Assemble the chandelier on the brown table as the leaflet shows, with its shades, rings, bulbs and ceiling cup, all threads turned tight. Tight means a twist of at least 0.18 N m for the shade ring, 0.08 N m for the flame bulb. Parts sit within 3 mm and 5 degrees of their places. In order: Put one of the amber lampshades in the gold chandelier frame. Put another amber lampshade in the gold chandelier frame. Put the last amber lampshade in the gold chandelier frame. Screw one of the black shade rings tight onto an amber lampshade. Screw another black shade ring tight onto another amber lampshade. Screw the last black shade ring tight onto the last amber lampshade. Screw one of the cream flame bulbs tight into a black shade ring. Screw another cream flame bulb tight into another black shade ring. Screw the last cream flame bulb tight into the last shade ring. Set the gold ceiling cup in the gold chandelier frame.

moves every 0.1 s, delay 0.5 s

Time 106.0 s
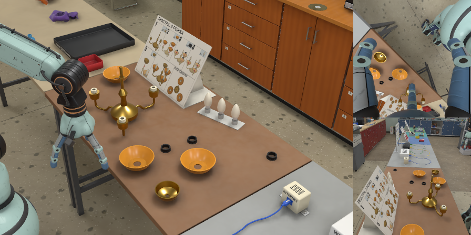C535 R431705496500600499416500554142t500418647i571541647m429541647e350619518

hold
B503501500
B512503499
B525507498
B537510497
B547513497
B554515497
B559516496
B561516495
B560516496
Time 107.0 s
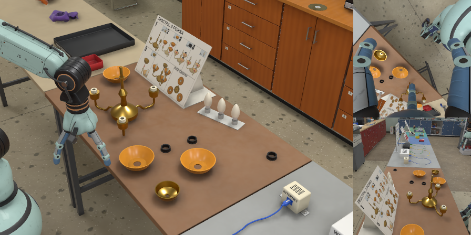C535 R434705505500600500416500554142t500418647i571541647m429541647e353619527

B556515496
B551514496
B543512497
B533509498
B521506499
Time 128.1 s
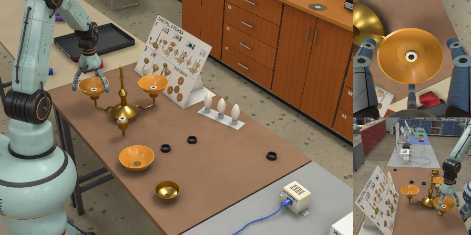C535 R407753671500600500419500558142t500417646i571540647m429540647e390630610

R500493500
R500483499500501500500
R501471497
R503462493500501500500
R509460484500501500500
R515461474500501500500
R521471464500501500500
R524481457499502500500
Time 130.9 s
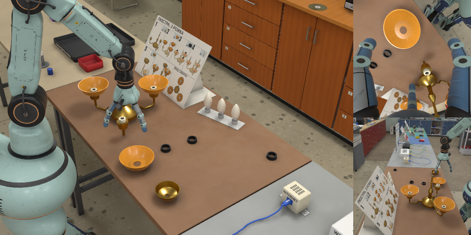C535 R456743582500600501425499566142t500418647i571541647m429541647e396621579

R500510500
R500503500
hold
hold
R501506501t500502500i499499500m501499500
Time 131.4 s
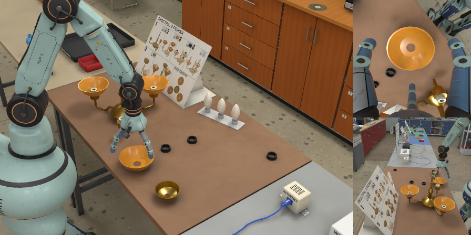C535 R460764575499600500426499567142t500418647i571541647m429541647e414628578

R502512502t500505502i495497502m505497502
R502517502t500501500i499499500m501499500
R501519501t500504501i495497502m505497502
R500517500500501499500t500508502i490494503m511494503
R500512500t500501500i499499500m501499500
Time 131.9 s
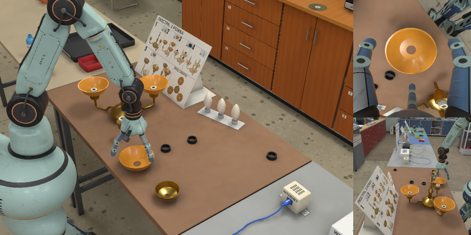C535 R460766575500600500426500567142t500418647i571541647m429541647e415629578

Rt500496499i504503498m496503498
Rm493504497
R500500500t500497499
Ri502501499
Rt500506499i497498499m504498499
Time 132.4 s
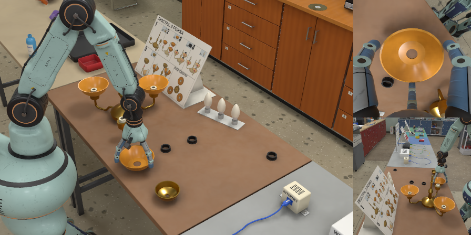C535 R461775575500600500427500568129t500426649i562536650m438536650e423633579

Rt500513500i491494500m510494500
Ri491494500m510494500
Rt500508500i491494500m509495500
Rt500497501i498499501m502499501
Rt500501501i492496502m508495502
Rt500508502i486493503m514492503
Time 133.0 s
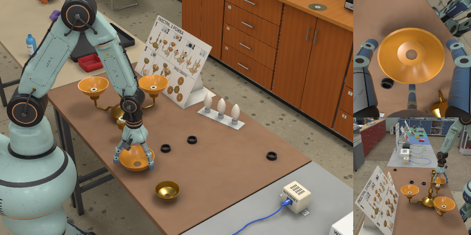C535 R461775575500600500427500568136t500424647i566538647m434538647e423634579

Rt500511502i486492502m515492502
hold
hold
R500492500m513492502
R500483502
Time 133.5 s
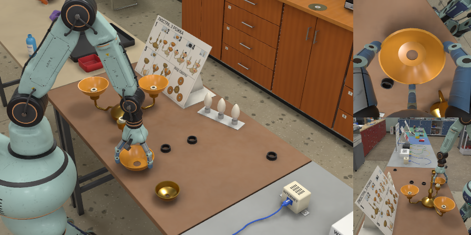C535 R461775575500600500427500568124t500429647i560535647m440534647e423634579

R497473507
R494465514
R489462525
R485464534
R483468539i488492502
R482473542
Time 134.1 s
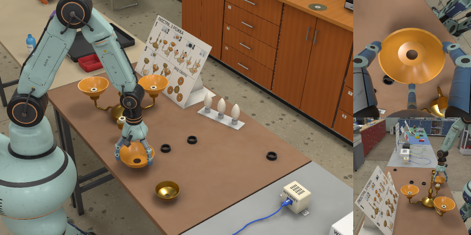C535 R460766578501600500427500568123t500429648i560534647m440534647e417630579

R481476545
R481480546501499501500
R483490542
R485499536
R490508523i488492502m512491502
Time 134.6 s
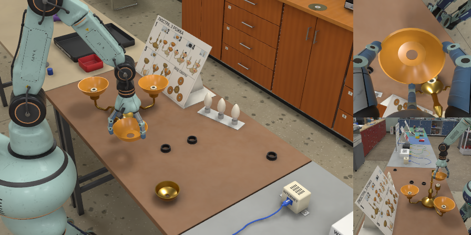C535 R453749595501600499427501568123t500429648i560534647m440534647e395622582

R496512510
R499509504
hold
hold
hold
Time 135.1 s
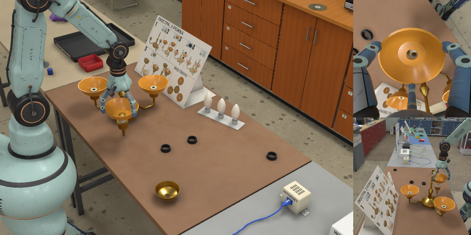C535 R444745615501600499426501567123t500429648i560534647m440533647e390621584

R501502501
R502503502
R501504502
R500505501i488491502
R500506500
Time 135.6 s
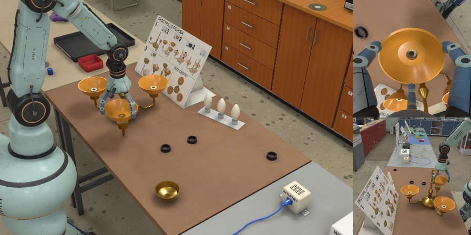C535 R444747616500600500426500567123t500429648i560534647m440533647e392621585

R500505500
R500506500
R500507500
R500507500
R500505500
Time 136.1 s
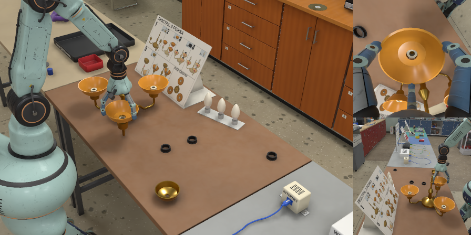C535 R444750617500600500426500567123t500429648i560533647m440533647e394622587

R500503500
hold
Ri489490502m512490502
hold
Rt500508502i491493502m509493502
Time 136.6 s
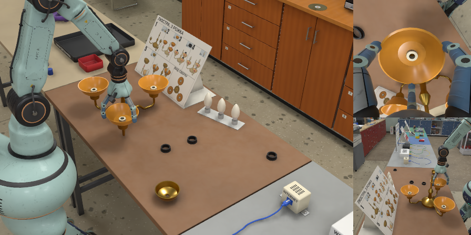C535 R444754617500600500426500567123t500428648i560533647m440533647e396623588

Rt500503501i497498501m503498501
Rt500499500i501501500m499501500
Rt500498500i502502500m497502500
Rt500496500i504503500m496502500
Rt500492500i510507500m489507500
Rt500493499i508506499m492506499
Rm496504499
Ri500501500
hold
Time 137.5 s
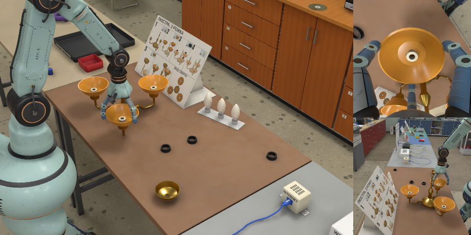C535 R444754617500600500426500567130t500425647i563535647m437535647e396623588

hold
R500495500500499500500t500513500i489494500m510494500
R500489500500497500500m511494500
R499482501500496500500t500511500i491495499m510494500
R498477502500495501500t500507500i492495500m509494500
R498475505500495500500t500505500i490494500m510494500
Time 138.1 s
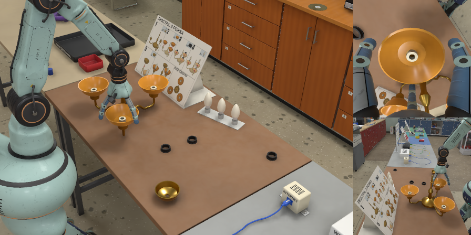C535 R444754617500600500426500567142t500418646i571541647m429541646e397623588

R498478508500495500500t500505500i490494500m510494500
R497484508500496501500t500506500i491495500m510495500
R498490506500496501500t500507500i490494500m510494500
R499495503t500508500i490494500m510494500
Rt500508500i490494500m510494500
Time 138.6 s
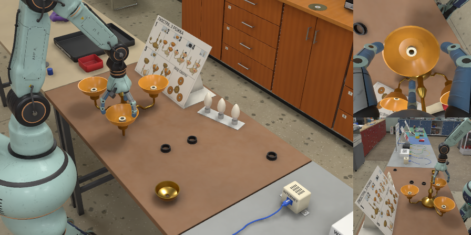C535 R444745617500600500422500563115t500434647i557533647m444532647e389621584

Rt500509500i490494500m510494500
Rt500509500i495497500m505498500
Rt500510500i495497500m505498500
Rt500512500i496498500 B500499500
Rt500502499i495497499m505497499 B500496498
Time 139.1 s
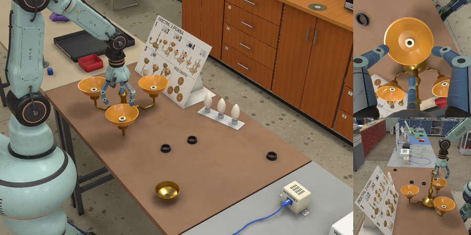C535 R443738620500600500418500557084t500444647i542524647m459523647e387620583

Rt500502500i498499500m501499500 B500491496
Rt500503499i496498499m503498499 B501485493
Rt500501500i501500500m499500500 B502480490
Rt500502500i498499500m502499500 B503475488
Rt500502500i502501500m498501500 B503472486
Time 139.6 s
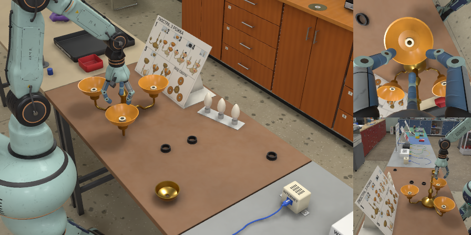C535 R443738620500600500418500558061t500460647i533519647m468519647e387620582

B502468484
B502467484
B503464483
B503464483
B503465483
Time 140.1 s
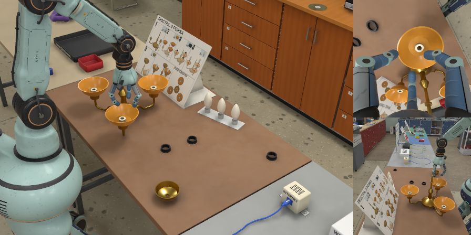C535 R453738613500600500420500560056t500461646i530517646m470517646e398620576

R500500500 B503466483
B503468484
B502471486
B502475488
B502479490
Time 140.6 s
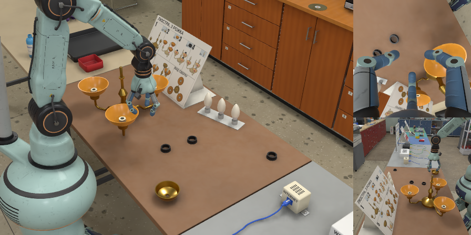C535 R472738598500600500424499565057t500463646i532518646m468518646e414620565

B501485492
B501490495
hold
hold
hold
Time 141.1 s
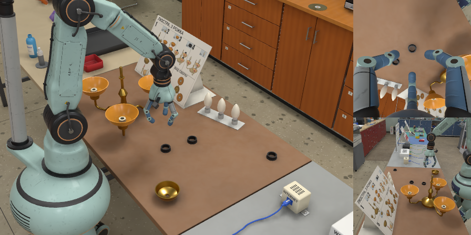C535 R488738583500600500428499570058t500463646i532518646m468518646e427620555

hold
hold
R500507503500495500500
R498515508500490500500
R497526513499487500500
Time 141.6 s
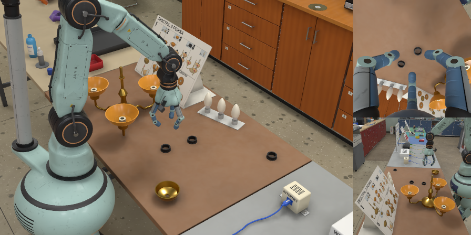C535 R490738581500600500429499570058t500463646i532518646m468518646e429620553

R496535517500485500500
R495542521500484500500
R495545523500484499500
R495542522501485499500
R496536518501485500500
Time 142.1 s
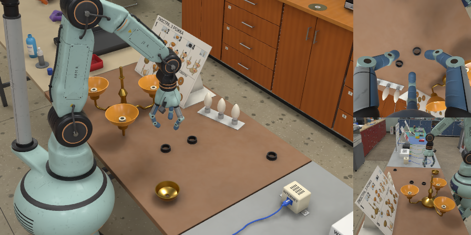C535 R490745584500600500421500561058t500463646i532518646m468518646e434622556

R497527513501486500500
R498518509501489500500
R499508504501494499500
hold
hold
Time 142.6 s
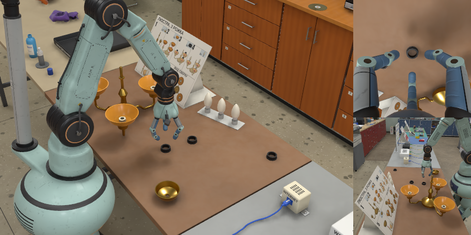C535 R487765595500600499407500538058t500463646i532518646m468518646e450630570

R500500500500500500500
Rt500504500i497498500m503498500
R501505499500499500500t500503499i496498499m504498499
R501510498500498500500t500503500i497499500m503498500
R501515499500498501500t500503499i496498499m504498499
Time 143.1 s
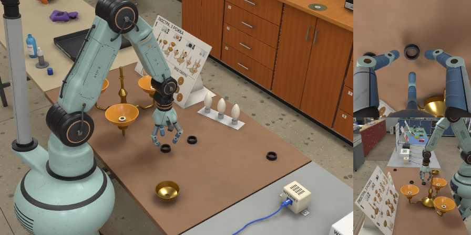C535 R486772598500600500403500525058t500463646i532518646m468518646e452633573

R501518499500498500500t500501501i500500501m500500501
R501515499500498500500t500502500i496497499m504497499
R500510499500498500500t500498501i501500501m499500501
R500505500t500499500
hold
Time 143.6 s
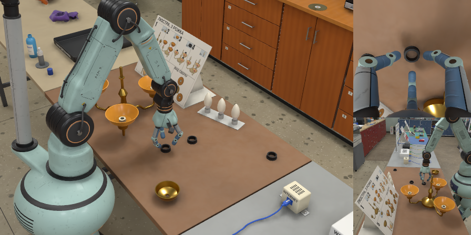C535 R487776598500600500402500522049t500467646i528516646m472516646e455635575

R500500500i501501500m499501500
hold
Rt500505500i494497500m506497500
Rt500511500i490494500m510494500
Rt500511500i489494500m510494500
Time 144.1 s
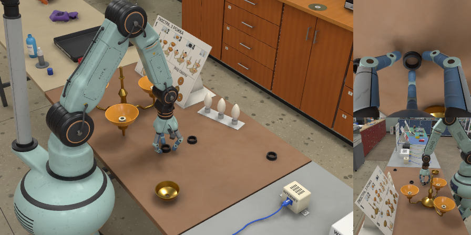C535 R487781598500600500402500520050t500467646i528516647m472516647e459638577

Rt500510500i495497500m505497500
Rt500502499i496498498m504498498
Rt500507496i489493494m511493494
Rt500512494i482489490m518489490
R500499500t500514494i481489490m519490490
R500492500500499500500i482490491m518491491
R499483500500497500500
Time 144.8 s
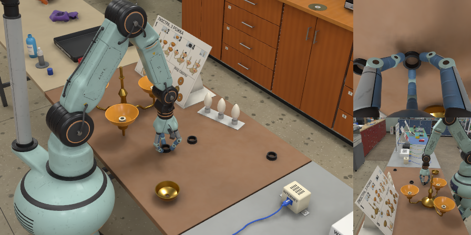C535 R487781598500600500402500520034t500475647i522513648m478513648e459638577

R497471501500491500500
R495461503500484500500
R488454506500479500500
R480453509500476500500
R472456512500475501500
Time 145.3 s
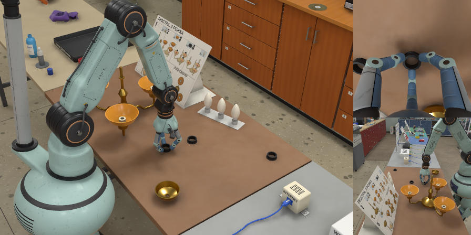C535 R487779598500600500402500519032t500475646i521512646m480512646e456636575

R466462515500475501500
R460468518500475501500
R456475519500475501500
R454479520500475501500
R454483520500476501500
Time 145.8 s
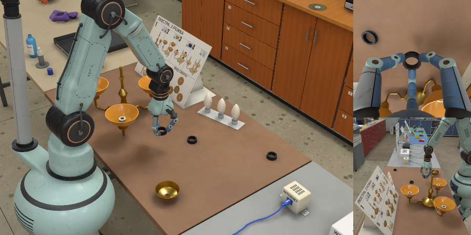C535 R480756601501600500401501484032t500475646i521512646m480512646e437624564

R456489519500475501500
R463496516500476502500
R478506510500480502500
R491512505500484501500
R498510501m517490492
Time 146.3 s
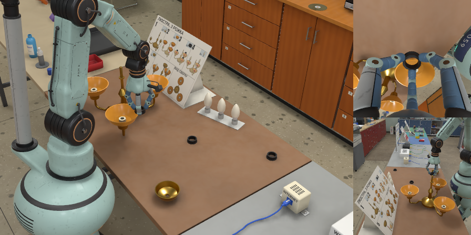C535 R457740611501600500419501441032t500475646i521512646m480512646e423619554

R500503500500498501500
hold
hold
R500505501501500500500
R500510500
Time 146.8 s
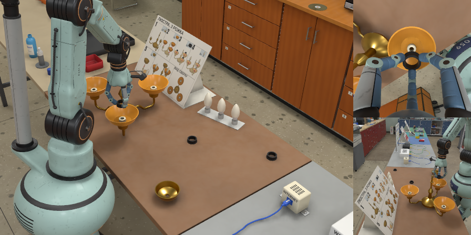C535 R444742616500600500447500415032t500475646i521512646m479512646e423620556

R499516500
R498520500
R499521500
R500520500
R500516499
